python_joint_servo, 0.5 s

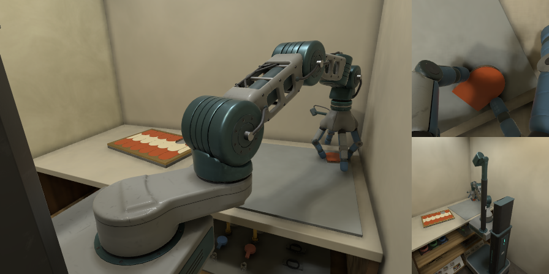R joints 42 -20 61 48 0 71 54, 675 -311 25, 0 0 -100, 23 -97 1, 51, tips 0 -35 157, 111 0 148, 0 36 157, -112 0 148. Torso joints 586. Base. Camera -203 -281 379, 83 44 -33, 45 -89 -5
arm.servo_j([0.735, -0.352, 1.065, 0.831, 0.008, 1.240, 0.946])
arm.gripper.move(0.051)
arm.move_thumb(0.000, -0.035, 0.157)
arm.move_index(0.111, 0.000, 0.148)
arm.move_middle(0.000, 0.036, 0.157)
arm.move_ring(-0.112, 0.000, 0.148)
torso.move(0.586)
base.move(0.000, 0.000, 0.000)

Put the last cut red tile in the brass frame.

arm.servo_j([0.741, -0.400, 0.968, 0.901, -0.010, 1.278, 0.882])
arm.gripper.move(0.036)
arm.move_thumb(0.000, -0.027, 0.154)
arm.move_index(0.101, 0.000, 0.154)
arm.move_middle(0.000, 0.023, 0.153)
arm.move_ring(-0.100, 0.000, 0.155)
